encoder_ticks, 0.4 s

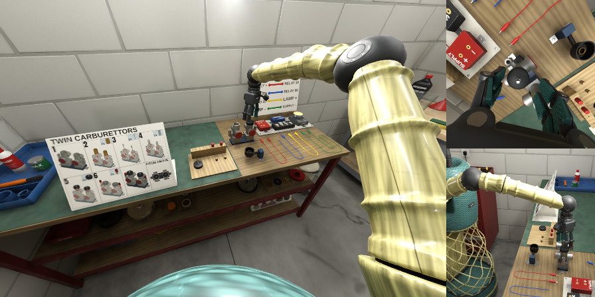R joints 121 10 36 60 143 72 152, 961 -114 173, 1 1 -100, -80 61 0, 66. Torso joints 594. Camera 136 4 590, 77 4 -63, 6 -100 0
3427,2164,2452,2728,3678,2867,3782,66,594

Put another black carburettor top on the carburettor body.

3463,2173,2506,2839,3633,2849,3618,66,594
